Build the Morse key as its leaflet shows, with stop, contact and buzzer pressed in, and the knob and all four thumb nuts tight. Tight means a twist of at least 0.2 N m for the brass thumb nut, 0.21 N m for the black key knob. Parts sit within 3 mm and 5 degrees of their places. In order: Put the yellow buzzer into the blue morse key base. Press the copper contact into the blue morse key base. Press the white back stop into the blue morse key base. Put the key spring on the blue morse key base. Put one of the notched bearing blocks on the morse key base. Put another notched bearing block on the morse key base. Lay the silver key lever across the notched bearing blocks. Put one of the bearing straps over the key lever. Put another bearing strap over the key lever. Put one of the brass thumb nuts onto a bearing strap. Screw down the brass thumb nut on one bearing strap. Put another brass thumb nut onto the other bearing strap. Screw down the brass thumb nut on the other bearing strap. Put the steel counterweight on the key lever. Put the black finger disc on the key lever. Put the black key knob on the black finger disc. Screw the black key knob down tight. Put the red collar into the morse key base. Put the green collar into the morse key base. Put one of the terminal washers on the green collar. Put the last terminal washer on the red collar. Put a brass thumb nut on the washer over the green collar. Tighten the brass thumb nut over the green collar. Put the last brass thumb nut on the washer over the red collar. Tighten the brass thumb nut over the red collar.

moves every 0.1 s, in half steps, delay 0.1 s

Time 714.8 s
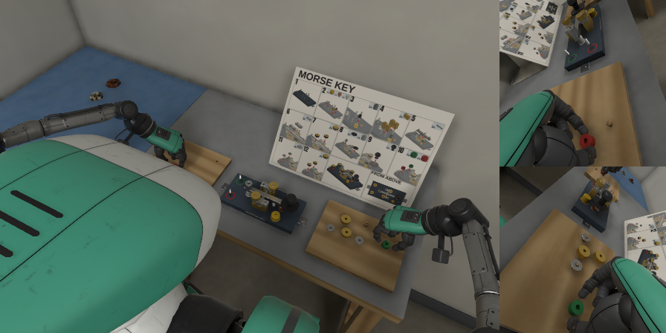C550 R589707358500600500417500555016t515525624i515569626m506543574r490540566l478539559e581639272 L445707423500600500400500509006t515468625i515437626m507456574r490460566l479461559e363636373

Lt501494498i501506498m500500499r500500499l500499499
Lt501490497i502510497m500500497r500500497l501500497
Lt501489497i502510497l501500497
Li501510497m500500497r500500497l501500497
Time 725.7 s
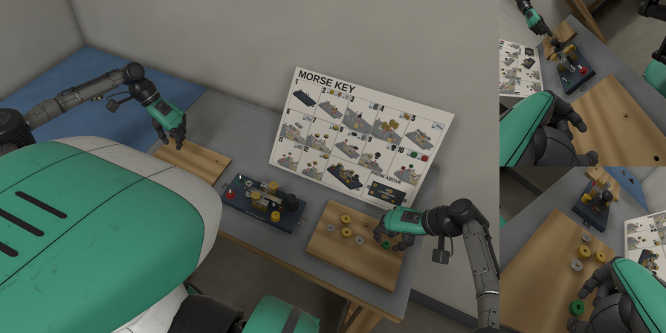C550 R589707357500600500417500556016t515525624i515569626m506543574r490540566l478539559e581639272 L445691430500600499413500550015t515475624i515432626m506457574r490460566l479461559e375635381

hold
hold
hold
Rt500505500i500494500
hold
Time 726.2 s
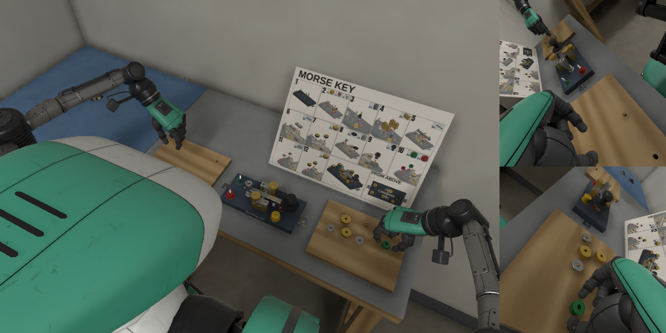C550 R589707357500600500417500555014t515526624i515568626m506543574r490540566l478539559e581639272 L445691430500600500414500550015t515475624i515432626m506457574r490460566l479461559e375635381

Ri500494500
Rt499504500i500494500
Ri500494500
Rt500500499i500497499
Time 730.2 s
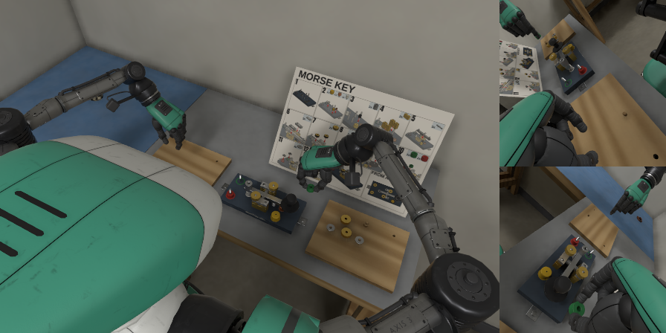C550 R535684388500600500407500536006t515531624i516560625m506545563r490542556l478542550e574633301 L445691430499600500414500550015t515475624i515432626m506457574r490460566l479461559e375635381

R418496542502490499500
R419496544502492499500
R419498544500492500500
R418500542500490500500e452498559
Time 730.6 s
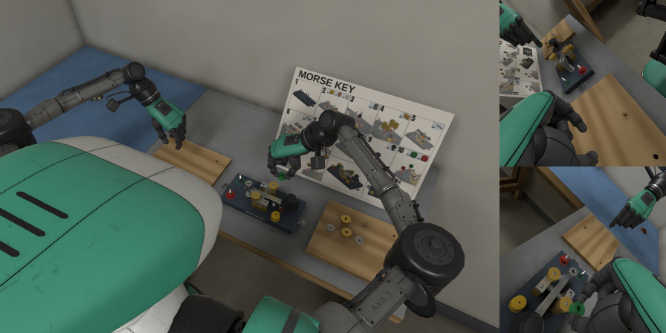C550 R518683397500600499404500529006t515531624i516560625m506545563r490542556l478542550e565633314 L445691430499600500414500550015t515475624i515432626m506457574r490460566l479461559e375635381

R420498541503490501500
R424498541503494501500
R430502538502496499500
R441514530e451502536
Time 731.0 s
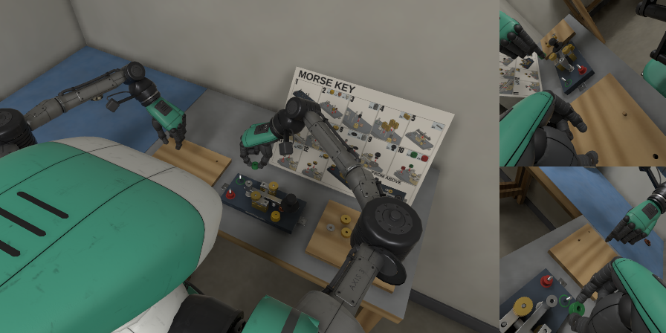C550 R501684406500600500403500524006t515531624i516560625m506545563r490542556l478542550e553633325 L445691430499600500414500550015t515475624i515432626m506457574r490460566l479461559e374636381

R459530521
R478538514
R493542508
R500538504
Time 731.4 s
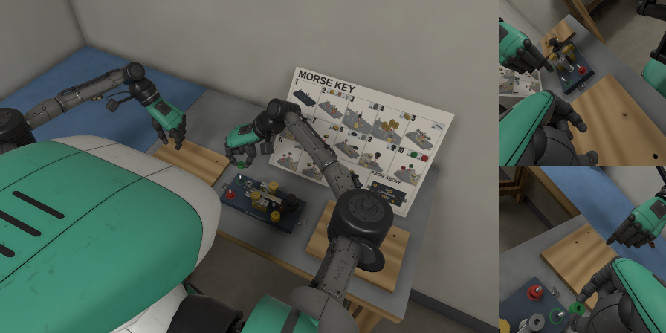C550 R495691410500600500403500524006t515531624i516560625m506545563r490542556l478542550e547637329 L445691430500600500414500550015t515475624i515432626m506457574r490460566l479461559e375635381

R498532501
R499522498
R500512500
R502506499
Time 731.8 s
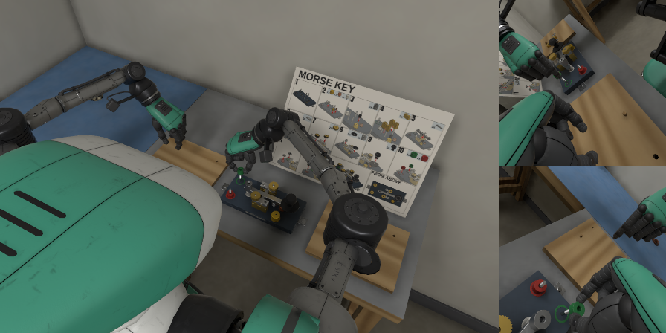C550 R495696410500600500403500524006t515531624i516560625m506545563r490542556l478542550e546639329 L445691430500600500414500550015t515475624i515432626m506457574r490460566l479461559e375635381

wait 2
R500500500
hold
R497500499
R496500497
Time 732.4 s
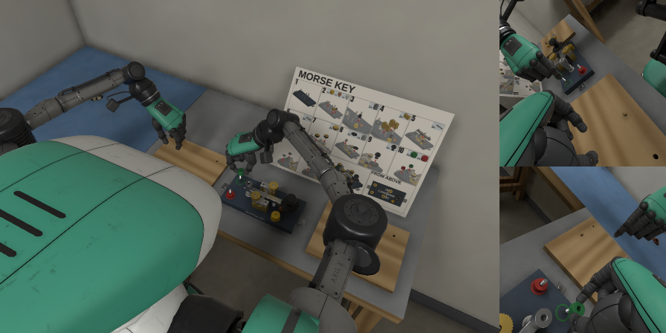C550 R495697410500600500403500524006t515531624i516560625m506545563r490542556l478542550e546640329 L445691430500600500414500550015t515475624i515432626m506457574r490460566l479461559e375635381

R496504497
R499508498
R500510500
R500510500
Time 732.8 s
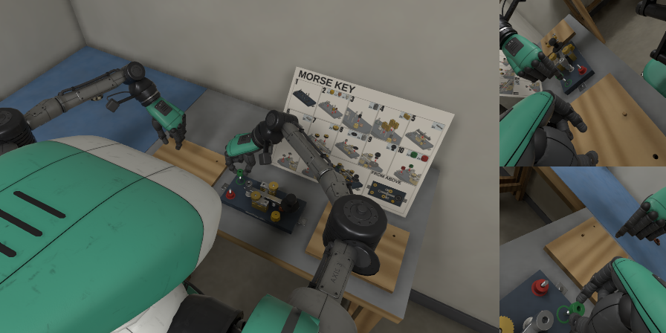C550 R494698409500600500403500524006t515531624i516560625m506545563r490542556l478542550e546641329 L445691430500600500414500550015t515475624i515432626m506457574r490460566l479461559e375635381

R500510500
R500510500e501498502
R500510500
R500508500
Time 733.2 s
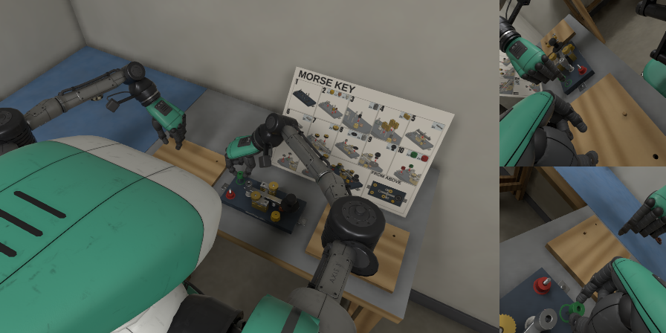C550 R494701410500600500403500524006t515531624i516560625m506545563r490542556l478542550e546641329 L445691430500600500414500550015t515475624i515432626m506457574r490460566l479461559e375636381

R500508500
R500510500
R500510500
R500510500
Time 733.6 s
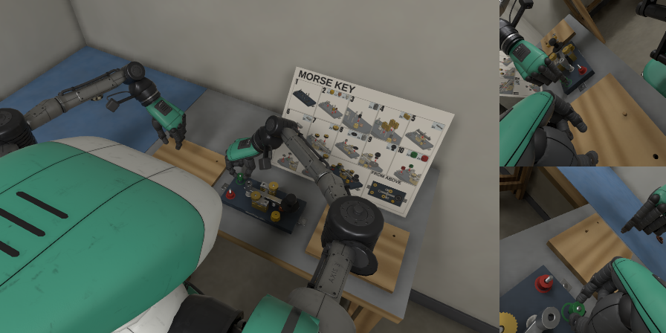C550 R494703410500600500403500524006t515531624i516560625m506545563r490542556l478542550e545642329 L445691430500600500414500550015t515475624i515432626m506457574r490460566l479461559e374635381

R500510500
R500510500t503512497r500501500
R499510498
R499510498
